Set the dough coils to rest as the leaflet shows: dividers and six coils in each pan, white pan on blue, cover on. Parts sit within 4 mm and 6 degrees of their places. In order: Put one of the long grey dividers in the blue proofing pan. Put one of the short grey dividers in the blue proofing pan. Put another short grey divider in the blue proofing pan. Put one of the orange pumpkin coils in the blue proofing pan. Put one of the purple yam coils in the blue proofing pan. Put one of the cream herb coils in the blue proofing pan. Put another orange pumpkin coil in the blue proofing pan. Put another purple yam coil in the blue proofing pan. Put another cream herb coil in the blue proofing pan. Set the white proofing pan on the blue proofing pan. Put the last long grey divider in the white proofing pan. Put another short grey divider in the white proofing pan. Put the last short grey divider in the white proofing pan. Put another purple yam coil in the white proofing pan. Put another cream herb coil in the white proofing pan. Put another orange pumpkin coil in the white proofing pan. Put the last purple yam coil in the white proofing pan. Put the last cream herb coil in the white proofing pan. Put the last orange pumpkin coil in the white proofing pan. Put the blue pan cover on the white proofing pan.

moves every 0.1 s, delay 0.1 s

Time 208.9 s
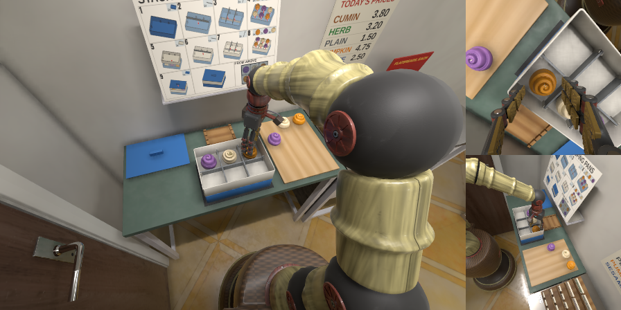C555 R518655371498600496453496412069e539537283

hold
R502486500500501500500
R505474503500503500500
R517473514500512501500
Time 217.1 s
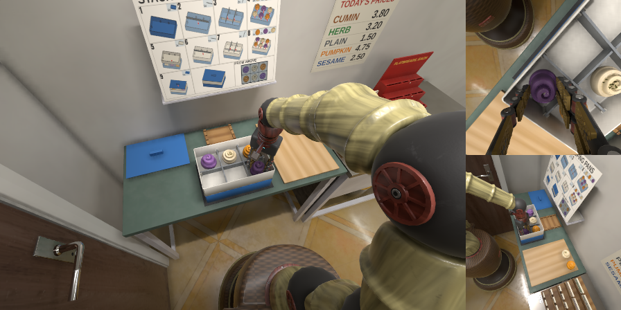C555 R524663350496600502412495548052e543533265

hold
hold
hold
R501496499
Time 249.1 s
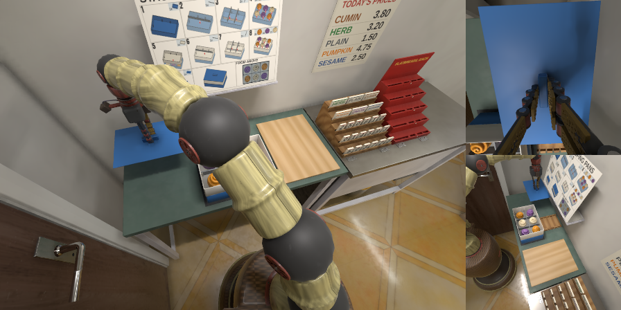C555 R421645371499600501471499596015e494557298

R556495495
R557498496
R557499496
R557499497
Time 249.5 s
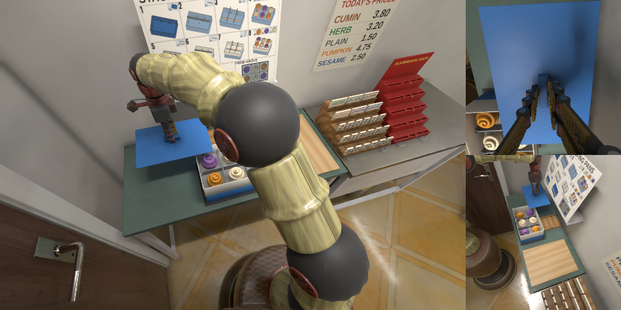C555 R444644370499600500471499596015e508546292

R557499497
R557500497
R557499496
R557499496
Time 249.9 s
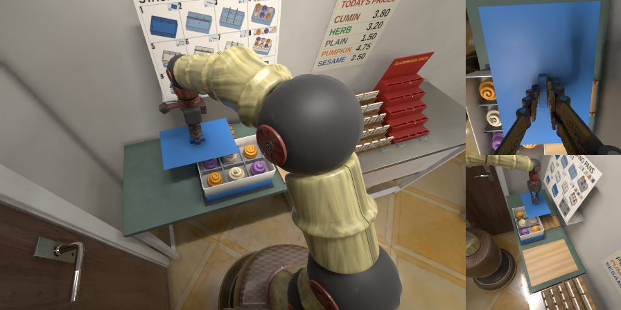C555 R468645369499600500471499596015e521540286

R555499497
R552500497
R541499498
R528498498
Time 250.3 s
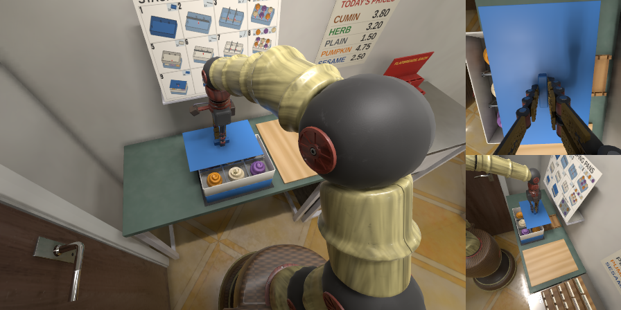C555 R490646368499600500471499596015e531536280

R514498499
hold
R501498499
hold
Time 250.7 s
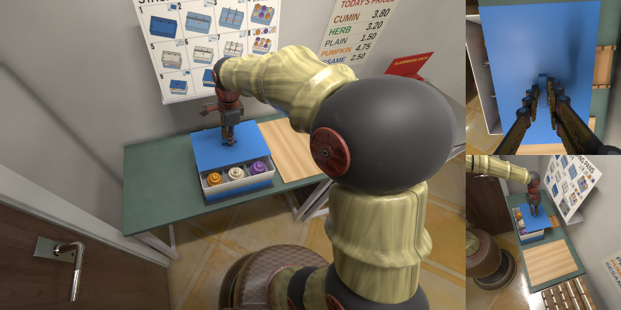C555 R495646368500600500471500596015e533535278

hold
hold
R503499491501500501500
R505501483
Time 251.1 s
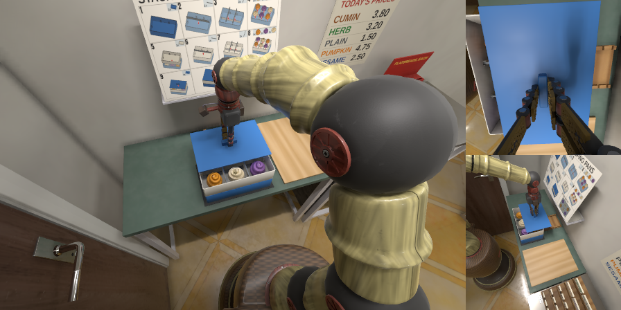C555 R496646367500600500471500596015e533535278

R506502477502500502500
R506502476
R506501477501499502500
R505501481
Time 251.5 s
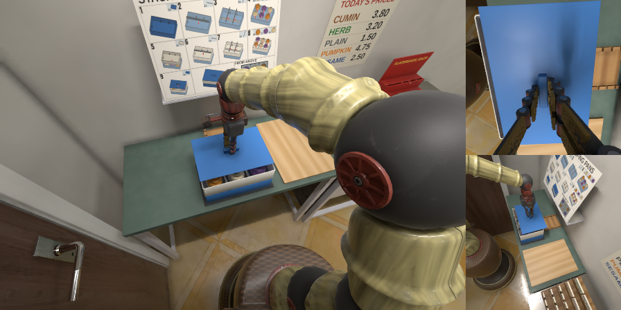C555 R498648358497600503471497596015e536533270

R504504489
R502506496
R503504498
R504500498
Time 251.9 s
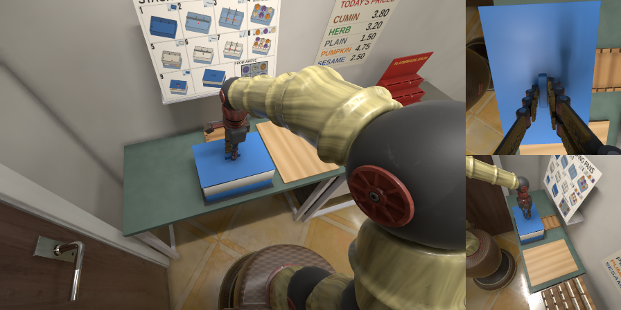C555 R499650355497600503471497596015e538533267

R504499497500500499500
R502500499499500498500
R500503500499500498500
R499503501499500498500
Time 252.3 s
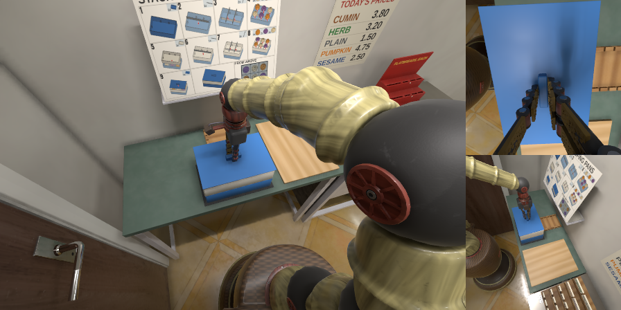C555 R500651354498600502471498596015e538533267

R500501499
hold
hold
hold
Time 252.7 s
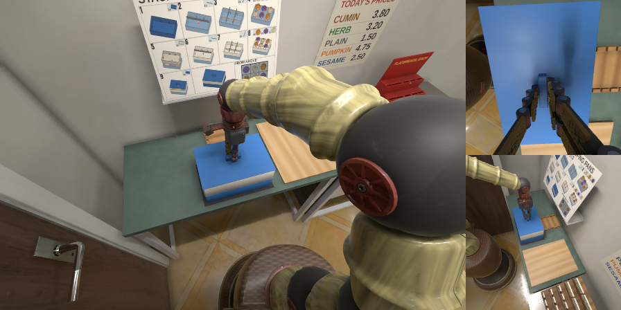C555 R499653354500600501471499596015e537533269

R501499499
hold
R501499499
hold
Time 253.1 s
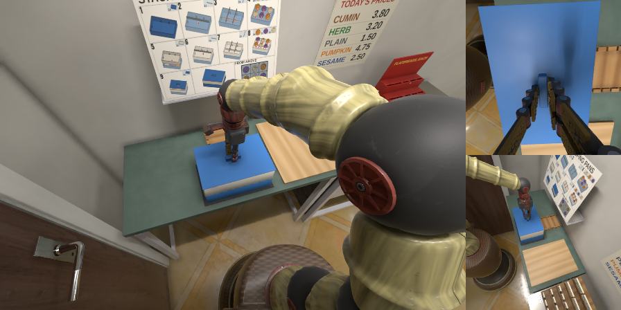C555 R499653354500600500471499596015e537533269

hold
R501500499500500500515
hold
hold
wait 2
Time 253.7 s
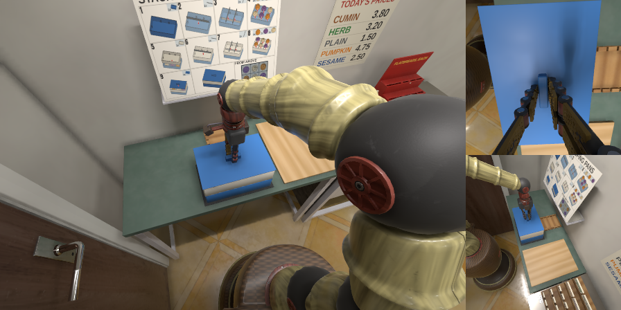C555 R499653354500600500471500596023e536533269

hold
R501493499500500500540
R501481499500500500540
R502471497501500501540
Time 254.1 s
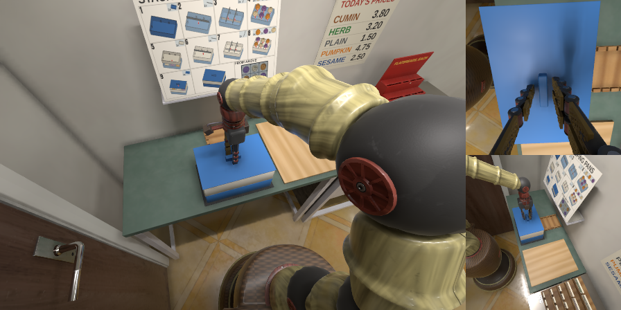C555 R499651354500600500471500596037e537533269

R503466493501500501540
R504467488500500500540
R505470483499500500540
R508475477499500500540
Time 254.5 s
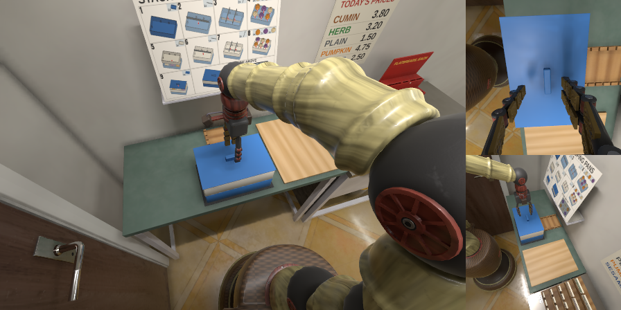C555 R500638351499600501471499596072e540531262

R509478473500500500540
R509482473500500500540
R508485476499500499538
R506490484
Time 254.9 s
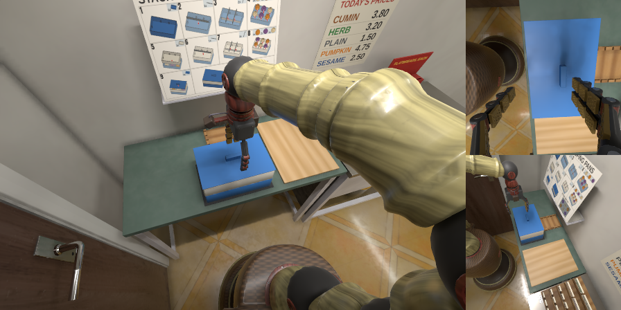C555 R504630341499600502471498596107e545529250

R503495493499500500500
hold
hold
hold
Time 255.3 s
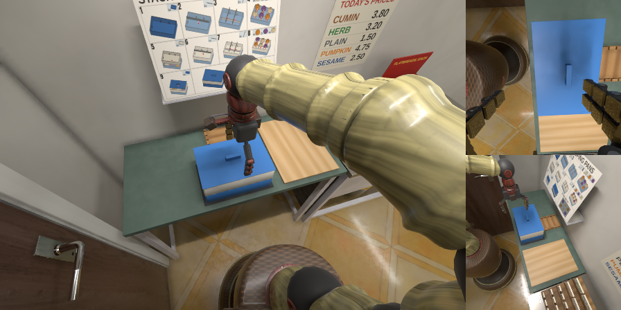C555 R504628338499600501471499596132e547528246

hold
hold
hold
hold
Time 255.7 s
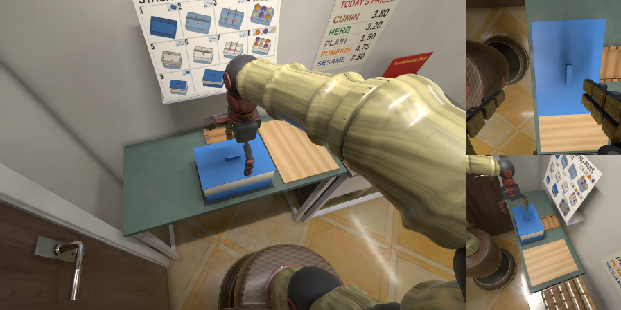C555 R504628338499600500471499596132e547528246

hold
hold
hold
hold
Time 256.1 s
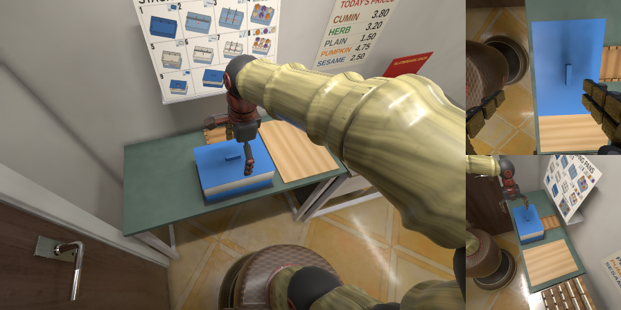C555 R504628338499600500471499596132e547528246

done
